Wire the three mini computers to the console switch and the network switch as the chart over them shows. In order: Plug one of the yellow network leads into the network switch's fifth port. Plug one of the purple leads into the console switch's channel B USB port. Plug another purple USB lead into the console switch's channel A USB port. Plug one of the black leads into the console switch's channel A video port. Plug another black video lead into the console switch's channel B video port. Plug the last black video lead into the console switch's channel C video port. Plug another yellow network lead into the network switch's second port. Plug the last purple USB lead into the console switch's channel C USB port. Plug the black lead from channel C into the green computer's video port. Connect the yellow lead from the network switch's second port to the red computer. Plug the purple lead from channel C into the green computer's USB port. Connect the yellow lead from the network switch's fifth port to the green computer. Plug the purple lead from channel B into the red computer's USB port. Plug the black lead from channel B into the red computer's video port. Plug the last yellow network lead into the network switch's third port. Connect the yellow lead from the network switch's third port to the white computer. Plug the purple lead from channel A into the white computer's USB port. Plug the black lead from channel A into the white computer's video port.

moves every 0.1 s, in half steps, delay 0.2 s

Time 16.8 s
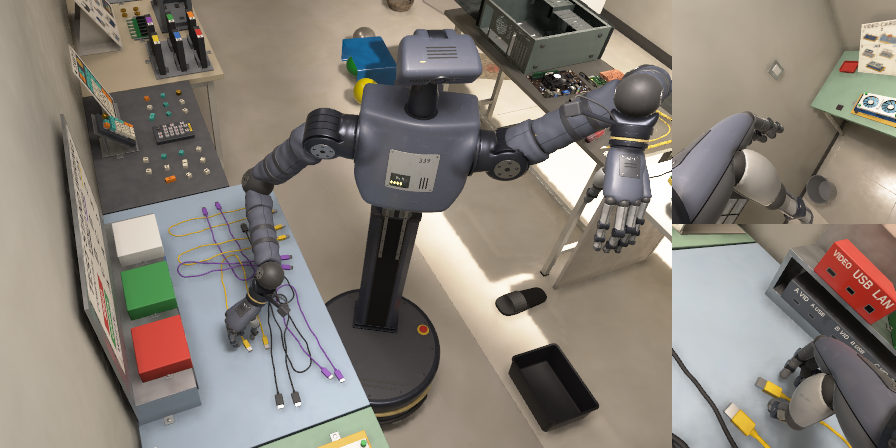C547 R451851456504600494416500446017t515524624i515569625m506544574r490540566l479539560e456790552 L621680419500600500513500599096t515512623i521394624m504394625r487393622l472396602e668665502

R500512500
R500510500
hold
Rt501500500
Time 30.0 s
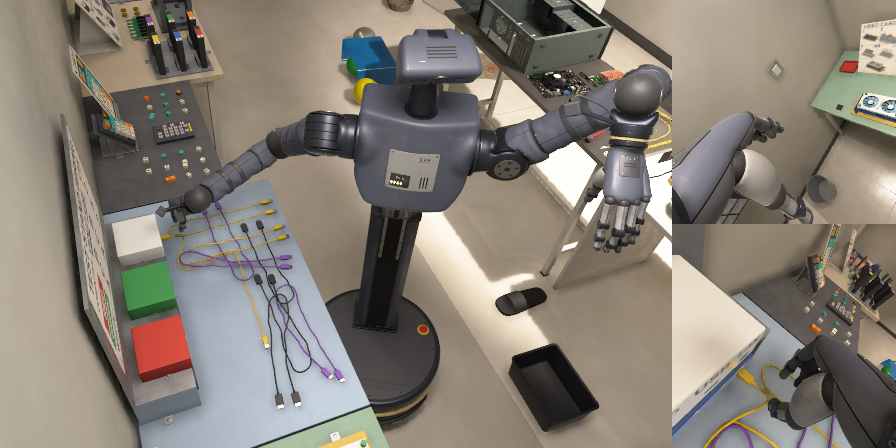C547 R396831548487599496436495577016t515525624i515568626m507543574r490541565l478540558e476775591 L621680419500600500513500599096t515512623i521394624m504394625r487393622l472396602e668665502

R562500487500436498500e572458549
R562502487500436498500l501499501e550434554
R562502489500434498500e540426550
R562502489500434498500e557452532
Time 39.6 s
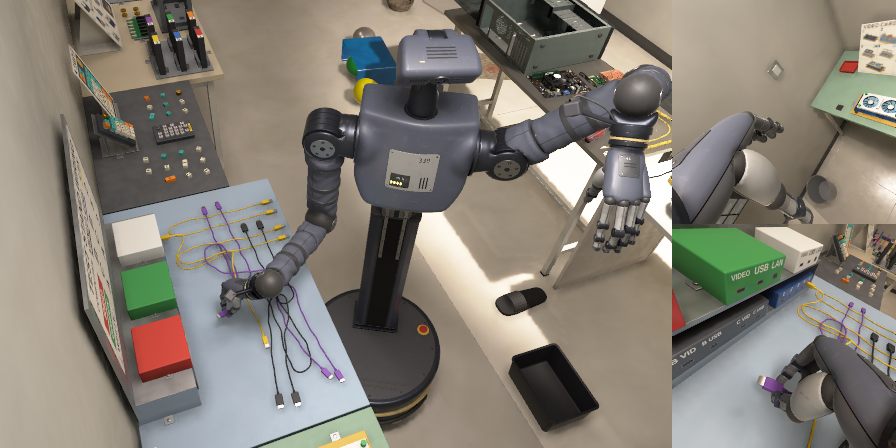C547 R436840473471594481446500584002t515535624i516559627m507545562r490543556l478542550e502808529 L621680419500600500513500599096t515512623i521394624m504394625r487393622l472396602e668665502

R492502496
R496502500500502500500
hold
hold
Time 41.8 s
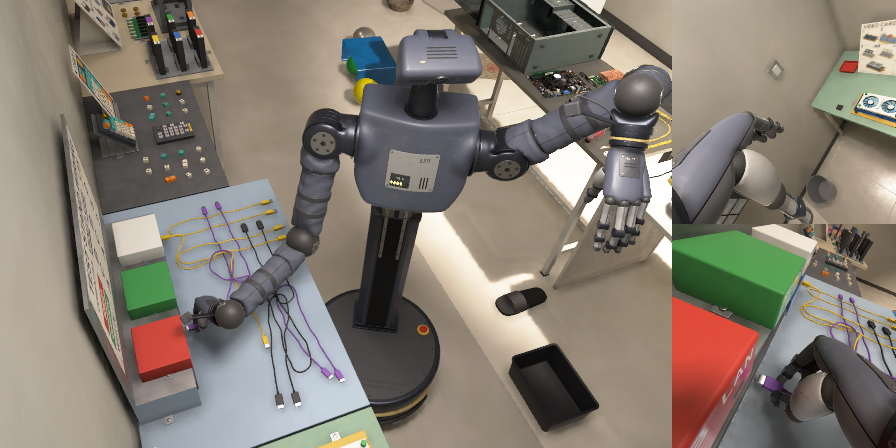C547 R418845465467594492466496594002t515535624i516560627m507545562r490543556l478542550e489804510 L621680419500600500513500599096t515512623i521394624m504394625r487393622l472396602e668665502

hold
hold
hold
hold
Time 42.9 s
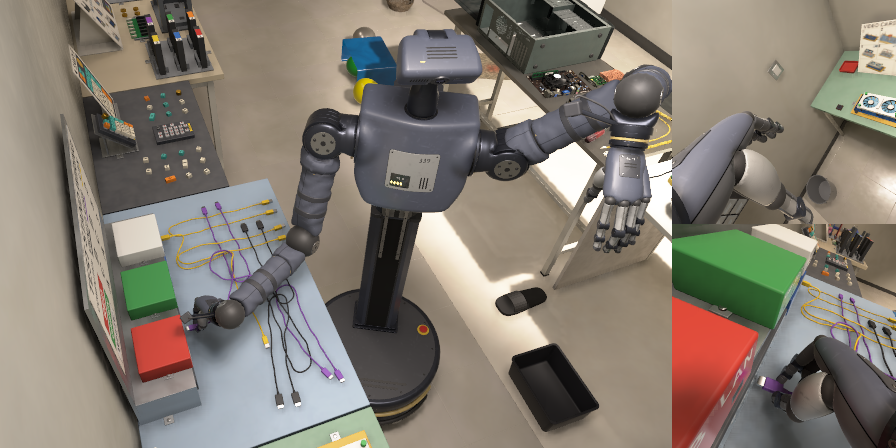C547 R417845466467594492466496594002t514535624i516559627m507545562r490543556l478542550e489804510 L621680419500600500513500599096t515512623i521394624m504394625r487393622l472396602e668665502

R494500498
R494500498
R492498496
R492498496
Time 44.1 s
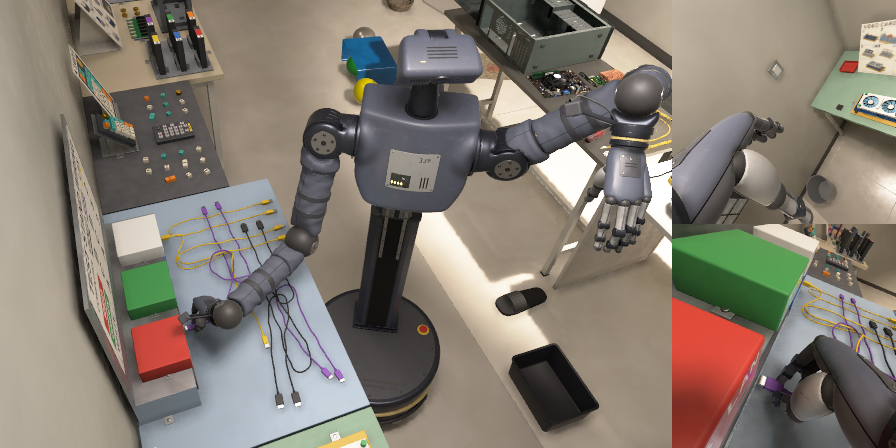C547 R417845466467594493466496594002t514535624i516559627m507545562r490543556l478542550e489804510 L621680419500600500513500599096t515512623i521394624m504394625r487393622l472396602e668665502

R504498500
hold
hold
hold
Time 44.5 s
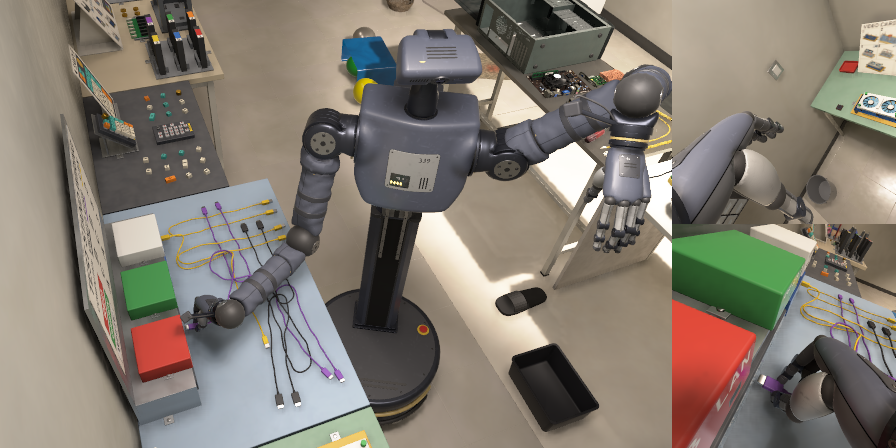C547 R418845466466594493466495594003t515534624i516559626m507545562r490543556l478542550e490805511 L621680419500600500513500599096t515512623i521394624m504394625r487393622l472396602e668665502

R500500496
R500498492
hold
R496500498
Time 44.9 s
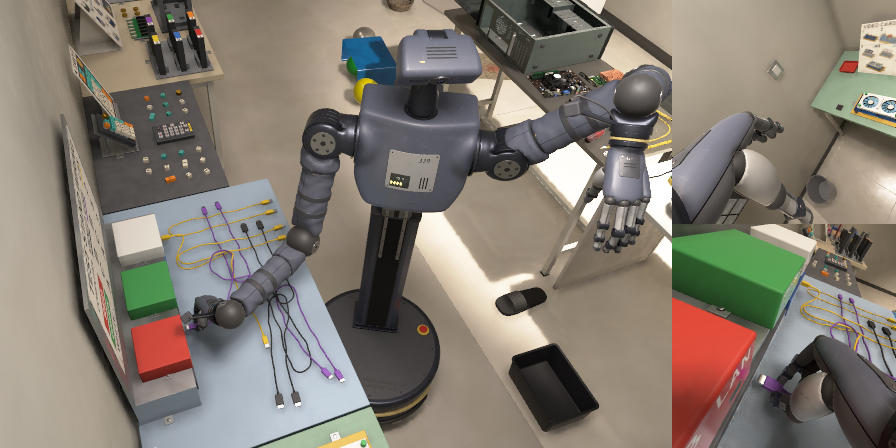C547 R418845465466594493466495594003t516534624i516559626m507545562r490543556l478542550e490804510 L621680419500600500513500599096t515512623i521394624m504394625r487393622l472396602e668665502

R494500498t503525490i505473488
R494500498
R494500498
R494500496
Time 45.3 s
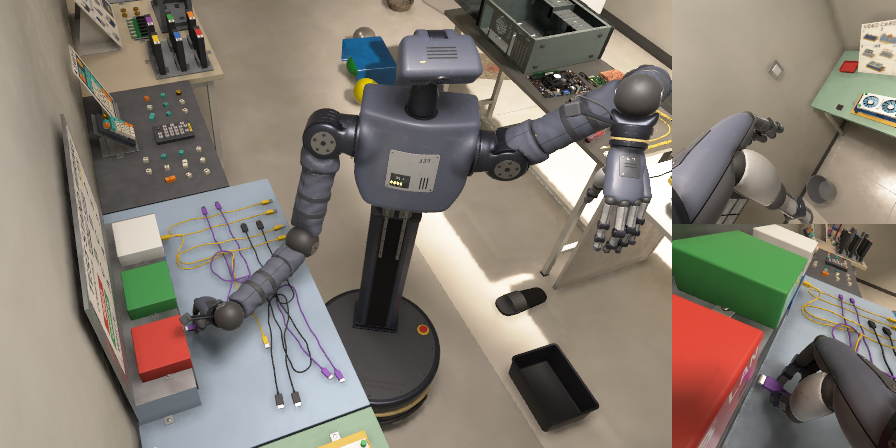C547 R417845465466594493466495594003t515534624i516559626m507545562r490543556l478542550e489804509 L621680419500600500513500599096t515512623i521394624m504394625r487393622l472396602e668665502

R494498496
R492498496
hold
hold
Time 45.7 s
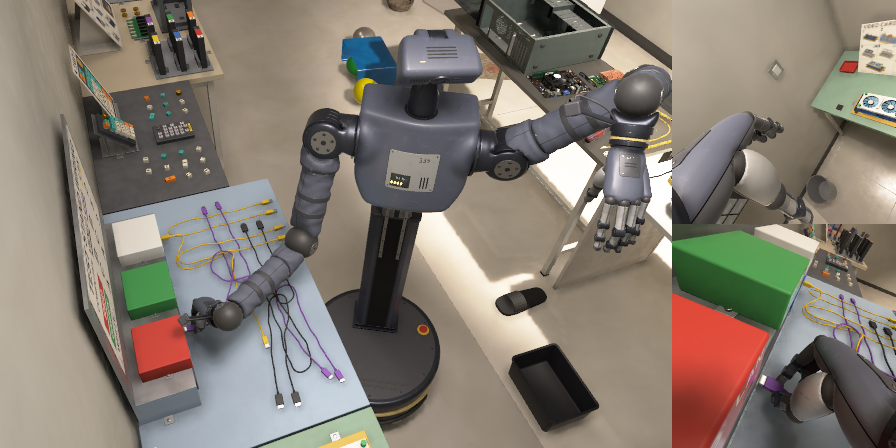C547 R416845465467594493466495594003t514535624i516559626m507545562r490543556l478542550e488804509 L621680419500600500513500599096t515512623i521394624m504394625r487393622l472396602e668665502

R494496496502500494500t506530487i506469485
R494496494505502488500t507533485i507466483
R492494492507504486500t507534484i507465482e475488477
R492494492507504486500
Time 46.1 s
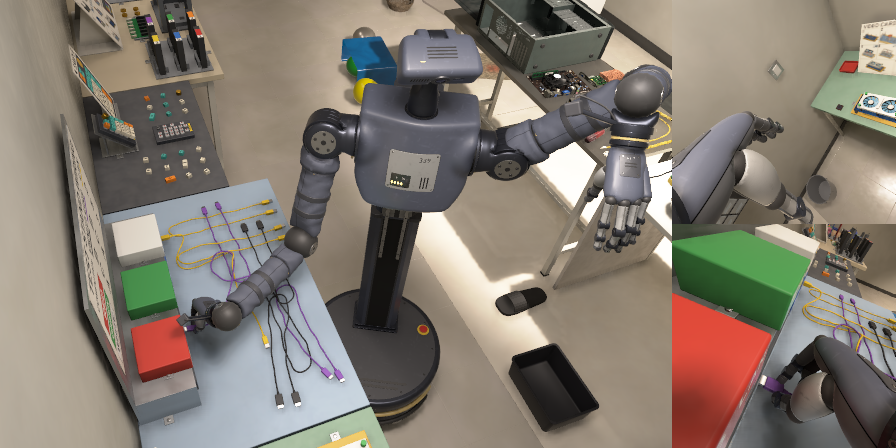C547 R416845465468595494466495594003t514535624i516559626m507545562r490543556l478542550e488804508 L621680419500600500513500599096t515512623i521394624m504394625r487393622l472396602e668665502

R492492494507502486500t507533484
R492492494505502488500
R492496492504502492500
R490498492504500494500
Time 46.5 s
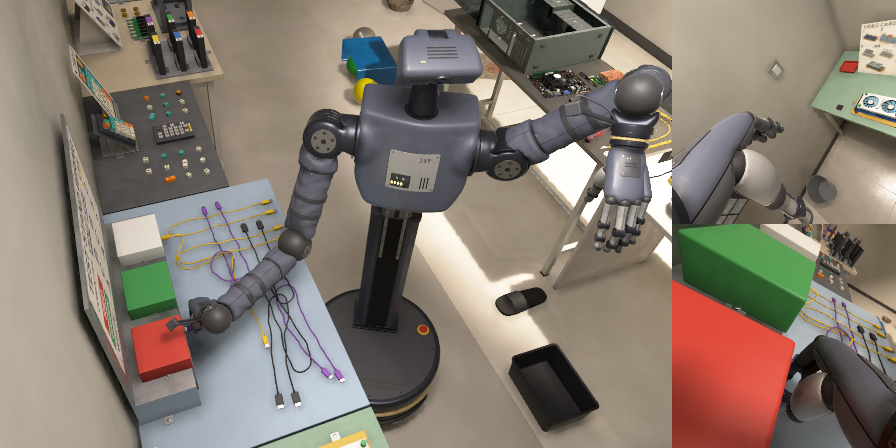C547 R416844464480598500468493595002t513535624i515559627m507545562r490543556l478542550e483801502 L621680419500600500513500599096t515512623i521394624m504394625r487393622l472396602e668665502

R488498491
R486498489
R484500489
R482500489
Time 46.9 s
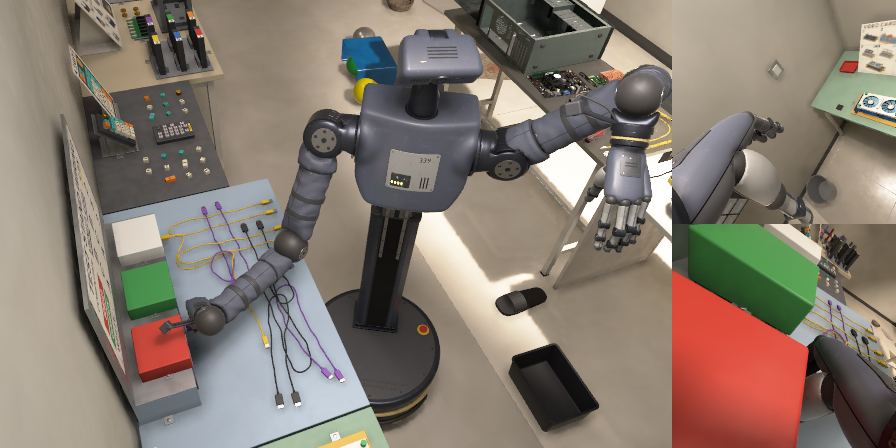C547 R415843464484599503469492595002t513536624i515560627m507545562r490543556l478542550e481799500 L621680419500600500513500599096t515512623i521394624m504394625r487393622l472396602e668665502

R481500487
R481500485
Rt508531486i508462480
hold
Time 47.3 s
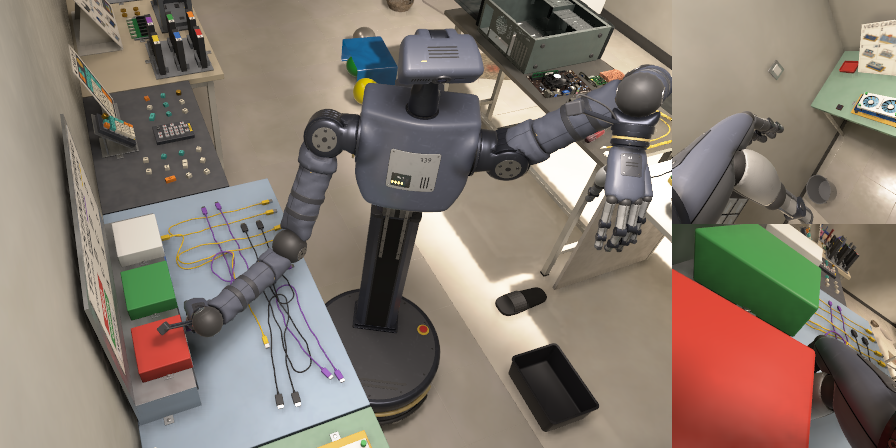C547 R414843463485599503469492595001t511537623i515561627m507545562r490543556l478542550e480799499 L622680420500600500513500599096t515512623i521394624m504394625r487393622l472396602e668665502

hold
R490500490
hold
Rt507524490i506470487
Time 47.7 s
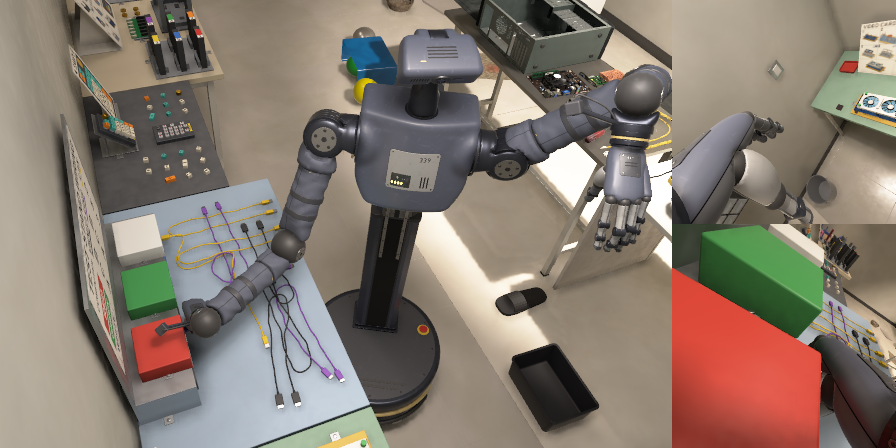C547 R413843463484599503469492595001t510537623i515561627m507545562r490543556l478542550e479798499 L621680420500600500513500599096t515512623i521394624m504394625r487393622l472396602e668665502

R494500494498500500500t502508498i502489497
R496500498500500500500t500499500i500501500
R498502500t500498500i500502500
Rt501497500i500502500
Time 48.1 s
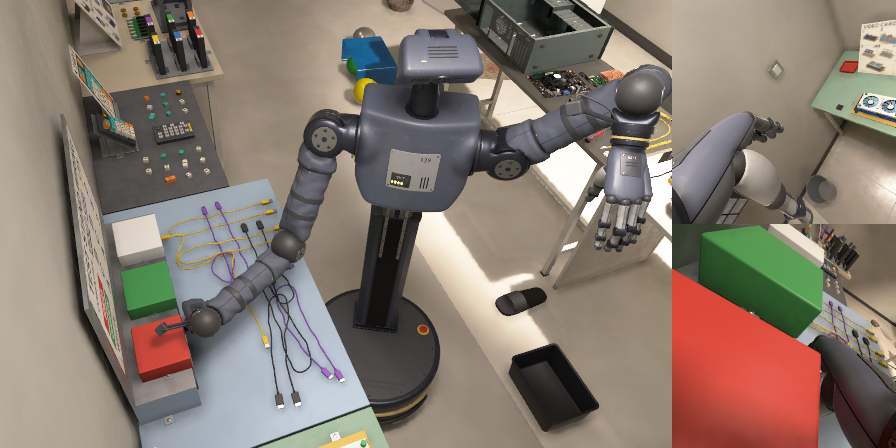C547 R414843462485599503469492595002t510536623i515562627m507545562r490543556l478542550e480798499 L621680419500600500513500599096t515512623i521394624m504394625r487393622l472396602e668665502

Rt501496500i500503499
R502498502t503490500i500507498m500499505r500498504l500498504
R504492502t504493501i500505499m500499504r500499504l500499503
R508486504500498500500i500502499m499499507r500498507l501498506
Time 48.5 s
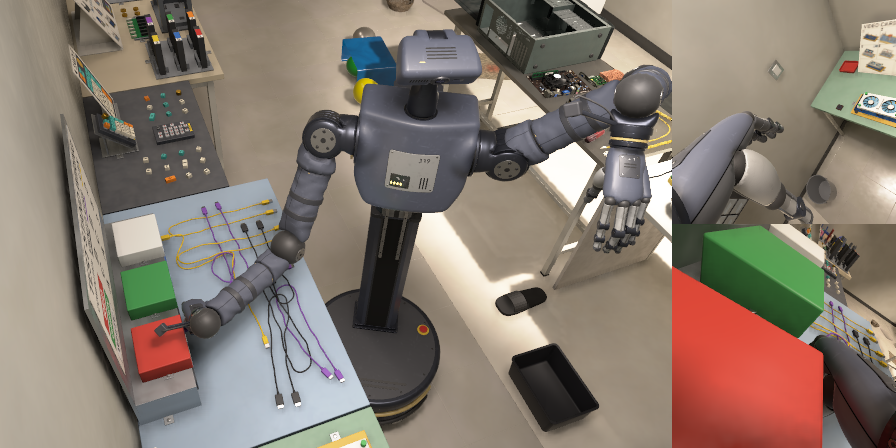C547 R413843462484599503469492595008t510533623i515565627m507545563r490543556l478542551e480798499 L621680419500600500513500599096t515512623i521394624m504394625r487393622l472396602e668665502

R518474507500492500500m499500506l501499502
R528464511500482500500t501500500i500498499m500501504r500500504l501498503
R541458514500470500500i500498500m500500502r500500502l501499503
R557458516500460500500m500500502r500500502l500500503
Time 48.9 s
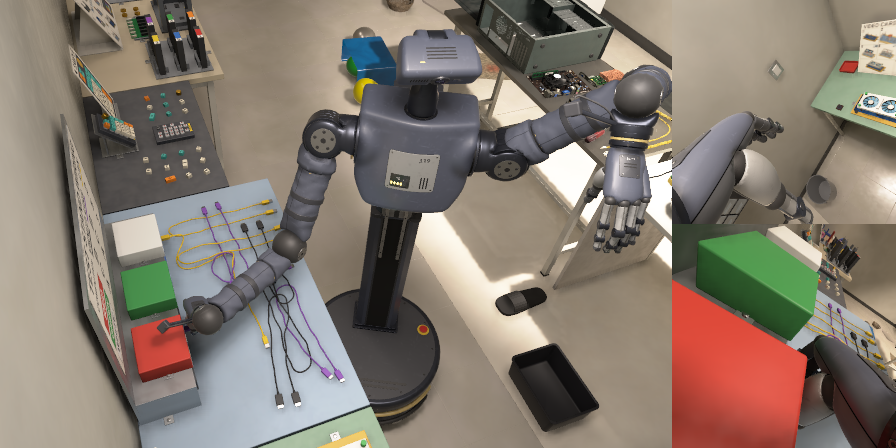C547 R415840463484599503466492594015t514526624i515569625m506544570r490540562l479540556e481800501 L621680419500600500513500599096t515512623i521394624m504394625r487393622l472396602e668665502

R580468503500450498500r500500502l500500502e535524573
R600478490500442496500m500500502
R611490477500440496500r500500501
R615496469500442496500
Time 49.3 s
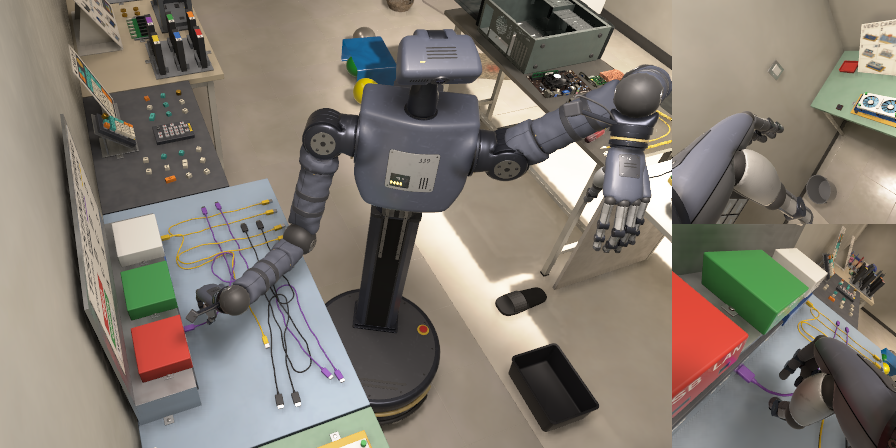C547 R430831465485599497436493577014t514527624i515568625m506544573r490540565l479539559e490806518 L621680419500600500513500599096t515512623i521394624m504394625r487393622l472396602e668665502

R617500465502444496500m500500501e534508541
R617502465502444496500e526504535
R615504465502444496500e521502531
R615506465502444494500e519500523
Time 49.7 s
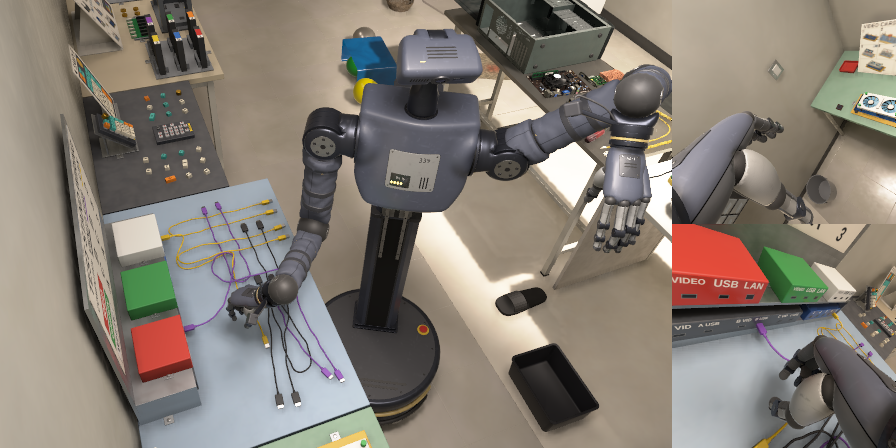C547 R456830458490599492410494543014t514527624i515567625m506544574r490540566l479539559e498808527 L621680419500600500513500599096t515512623i521394624m504394625r487393622l472396602e668665502

R615508465502444494500e517500517
R615508465502444496500e514500511
R615508465502444496500e512500503
R615510465502446496500e510500498
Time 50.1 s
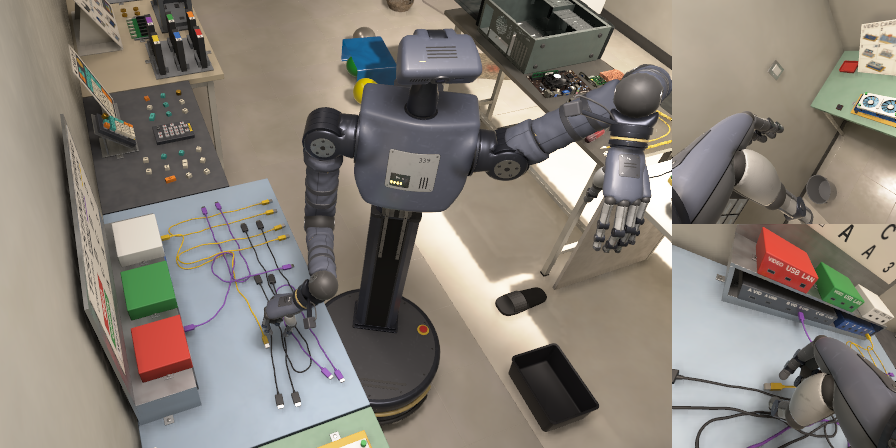C547 R478831451496600491400497507014t514527624i515567625m506544574r490540566l479539559e502808531 L621680419500600500513500599096t515512623i521394624m504394625r487393622l472396602e668665502

R607516467502450496500e508500492
R593524470502454498500
R565540479502468498500
R537550486500482498500e486500499
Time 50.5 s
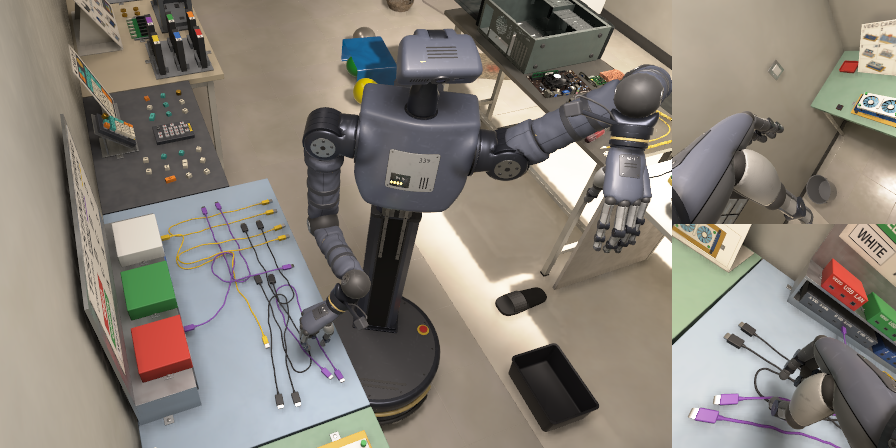C547 R503833443501600492405499467014t514527624i515567625m506544574r490540566l479539559e504808530 L621680419500600500513500599096t515512623i521394624m504394625r487393622l472396602e668665502

R516546493500490498500e466500493
R502534498e462500492
R498520500e478500495
Re492500498
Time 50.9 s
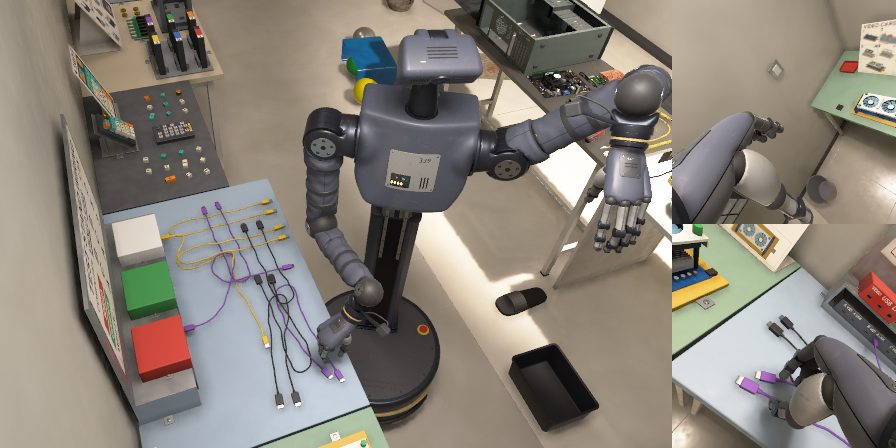C547 R513843440503600494413500451014t514527624i515567625m506544574r490540566l479539559e499808528 L621680419500600500513500599096t515512623i521394624m504394625r487393622l472396602e668665502

hold
hold
hold
R504504496t501503500i500496500
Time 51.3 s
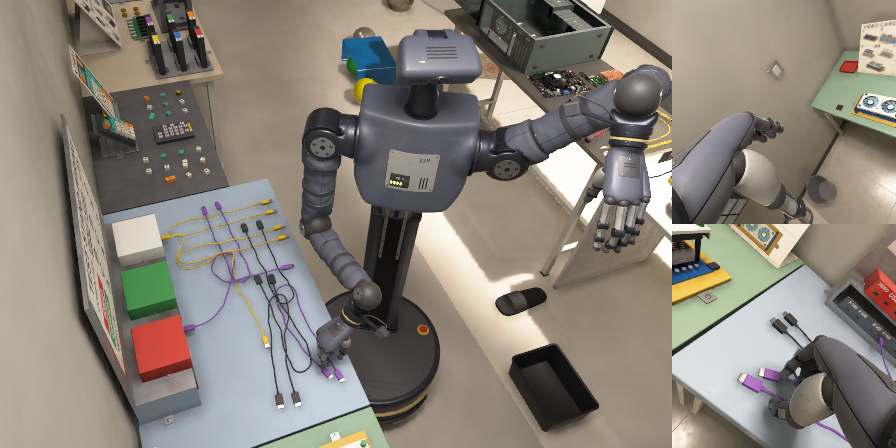C547 R513845440504600494413500451014t514527624i515567625m506544574r490540566l479539559e498808528 L621680419500600500513500599096t515512623i521394624m504394625r487393622l472396602e668665502

R508512492t501504500i500495500
R508518494i500495500e500500490
R504522498t500504500i500496500e490498490
R500522500500502500500t500501500i500497499e484498493
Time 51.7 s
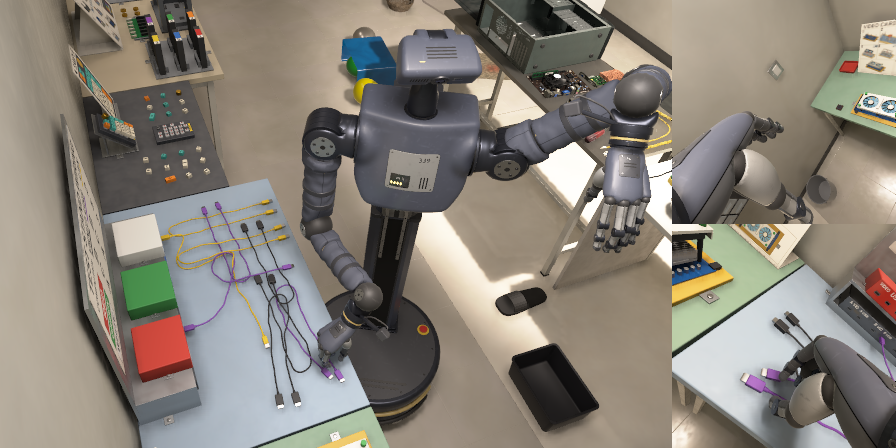C547 R514847439504600494413500451009t515530624i515564626m506544574r490540566l479539559e499808527 L621680419500600500513500599096t515512623i521394624m504394625r487393622l472396602e668665502

R498518500t500508498i501491497m500500498r500500498l500501499e486498493
R500512500t500501500i500498500m500499500r500499500l500501500e492500496
R500508500t500505499i501494499m500500499r500500499l500500499
Rt501508497i502492497m500500497r500500497l501500497
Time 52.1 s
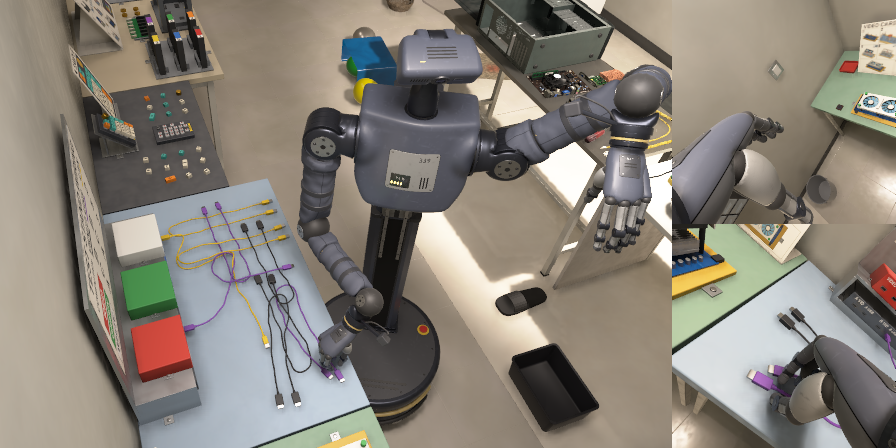C547 R514851439503600494412500452001t515535623i516557624m506544573r490540565l478539559e496808525 L621680419500600500513500599096t515512623i521394624m504394625r487393622l472396602e668665502

Rt500498501i500504501m500500501r500500501l501500501
hold
Rt499493503i498510503m500500502r500500502l500500502
Rt500497501i499503501m500500501l500500501
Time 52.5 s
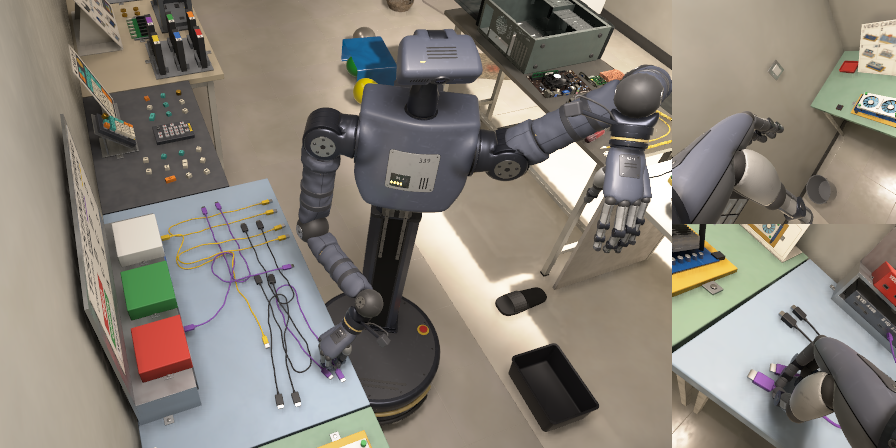C547 R514852439503600494412500452000t516537623i517555624m506543573r490540565l479539558e496808526 L621680419500600500513500599096t515512623i521394624m504394625r487393622l472396602e668665502

hold
hold
R498500500500502500500t500498500i500503500
R498500500500504500500t500493500i499507500
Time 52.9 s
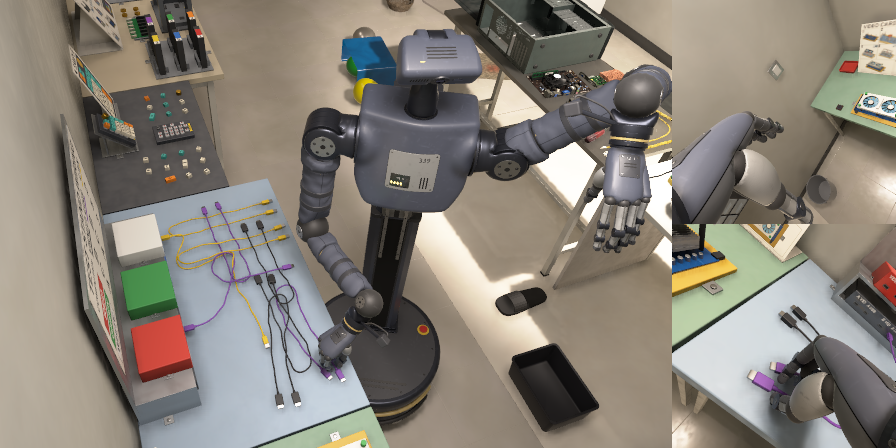C547 R514852439503600494412500452005t515532625i516561626m506543574r490540566l479539560e496808526 L621680419500600500513500599096t515512623i521394624m504394625r487393622l472396602e668665502

R496500498500504500500
R496500498
R496500498
hold
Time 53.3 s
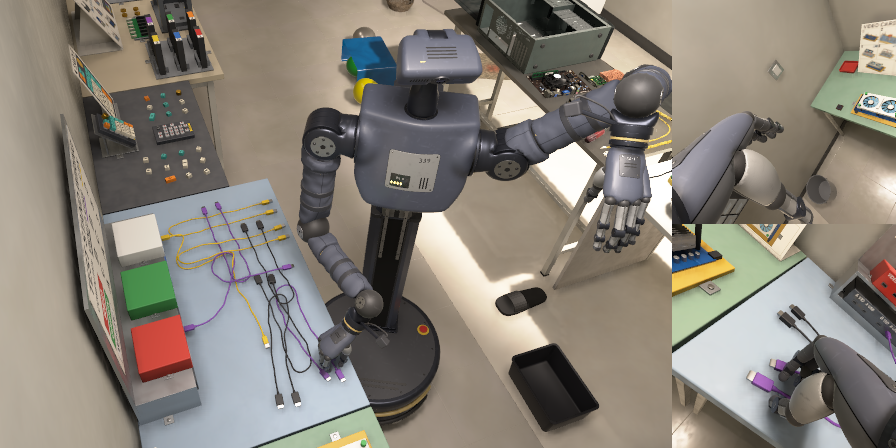C547 R513852438503600494411500454014t515526625i515567626m507543575r490540566l479539560e497808525 L621680419500600500513500599096t515512623i521394624m504394625r487393622l472396602e668665502

R504500502
R508500504
R510500500
R508500494
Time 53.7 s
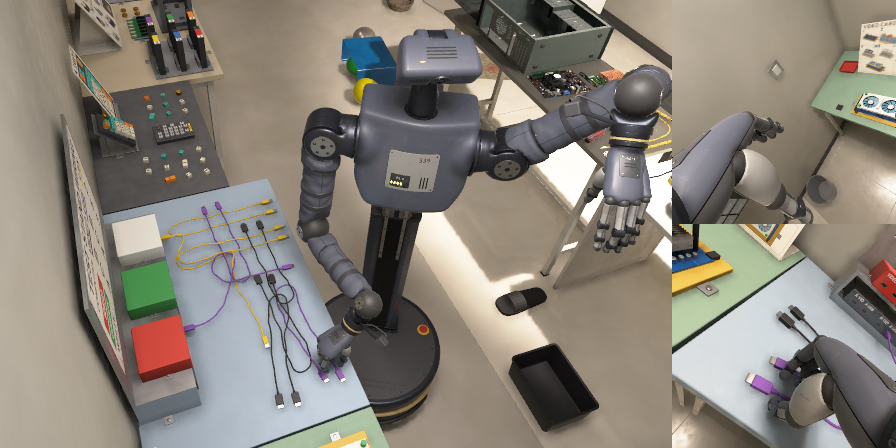C547 R513852438503600494411500454015t515526625i515568626m507543575r490540566l479539560e497808525 L621680419500600500513500599096t515512623i521394624m504394625r487393622l472396602e668665502

R506500492
R504500492
R504500490
R506500490
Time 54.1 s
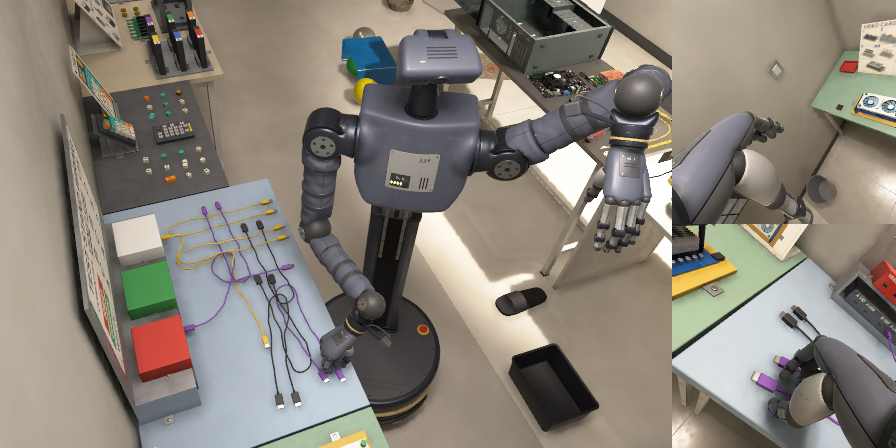C547 R515852437503600494411500454015t515526625i515568626m507543575r490540566l479539560e498808524 L621680419500600500513500599096t515512623i521394624m504394625r487393622l472396602e668665502

hold
hold
hold
R500500500500498500500
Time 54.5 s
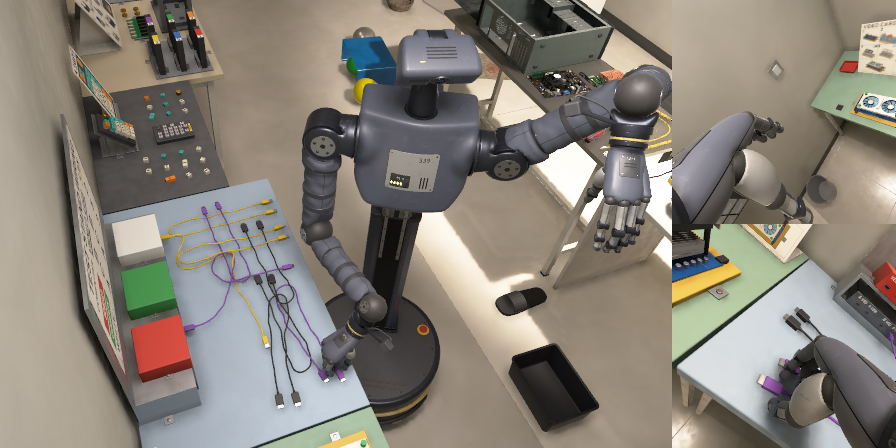C547 R516852436503600494411500454015t515526625i515568626m507543575r490540566l479539560e499808522 L621680419500600500513500599096t515512623i521394624m504394625r487393622l472396602e668665502

hold
R500506500500496500500
R500512500
R500512500i500501500
hold
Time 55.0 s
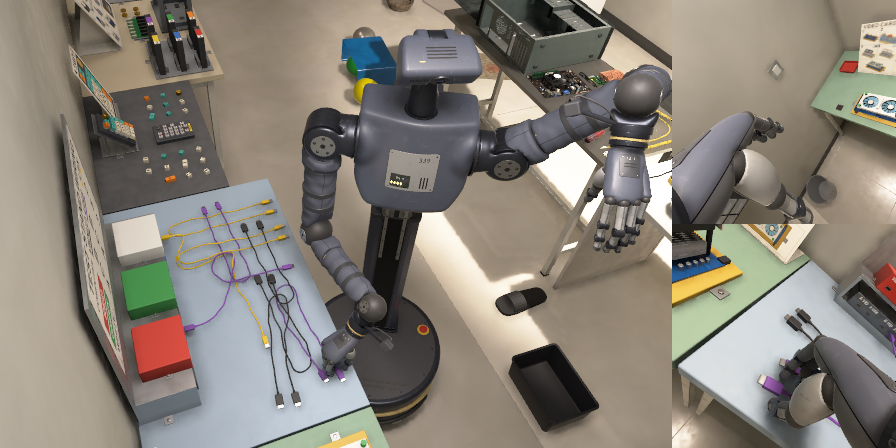C547 R516852435503600494412500452015t515525625i515567626m507543575r490540566l479539560e499808523 L621680419500600500513500599096t515512623i521394624m504394625r487393622l472396602e668665502

hold
Ri501501500
Rt500505500i501495500
hold
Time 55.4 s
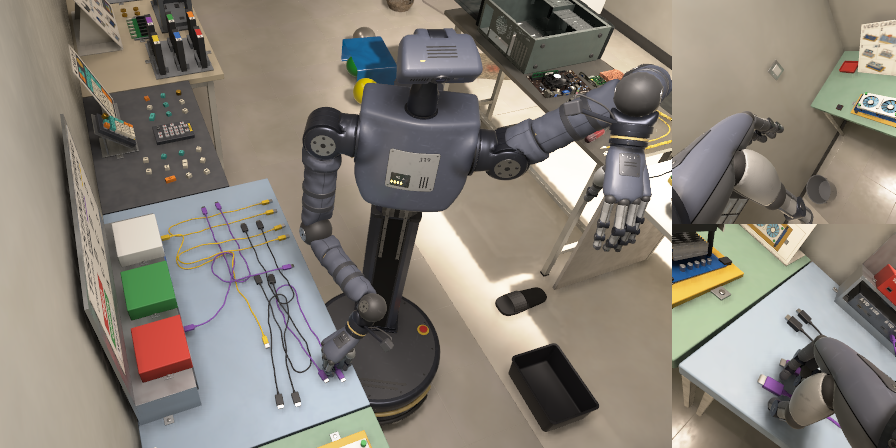C547 R516852435503600493412500452015t515526624i515567625m507543575r490540566l479539560e499808522 L621680420500600500513500599096t515512623i521394624m504394625r487393622l472396602e668665502

Rt500506500
Rt500506500i500493500
Rt500506500
Ri501492499
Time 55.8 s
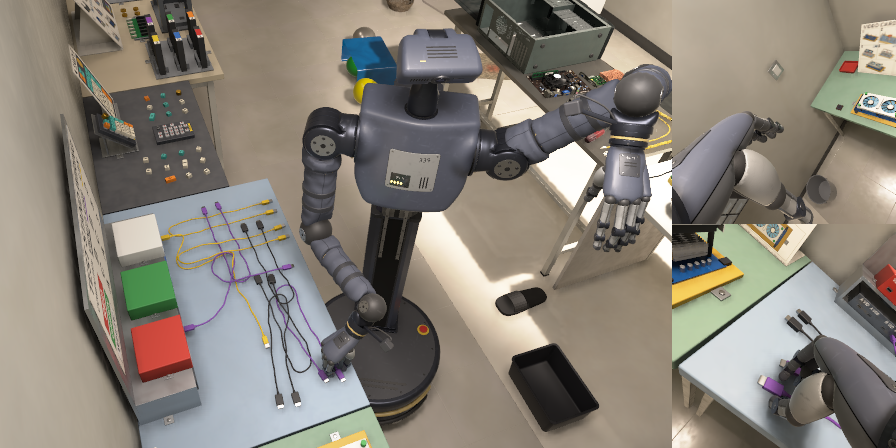C547 R516852435503600493412499452010t515529625i515565626m507543575r490540566l479539560e499808522 L621680420500600500513500599096t515512623i521394624m504394625r487393622l472396602e668665502

Rt500506499i501491499
Rt500501499i501494499
Rt501513496i502484495m500500498r500500499l500500499
Rt503525490i505473488m500500497r500500497l500500497
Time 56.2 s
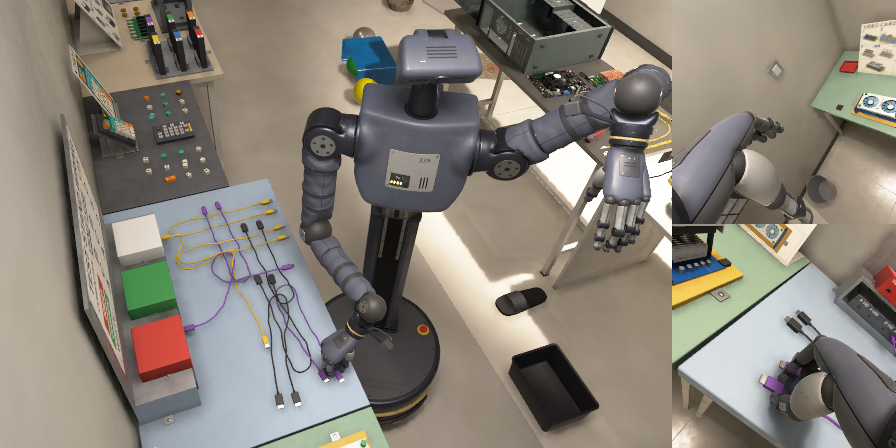C547 R516852435503600493412499452004t515534625i515562627m507543575r490540566l479539560e498808522 L621680419500600500513500599096t515512623i521394624m504394625r487393622l472396602e668665502

Rt504534484i507465482m500500497
R502504506m500500497r500500497l501500497
R502494506502500498500m500500497r500500497l501501498
R500484502m500500497l501501498
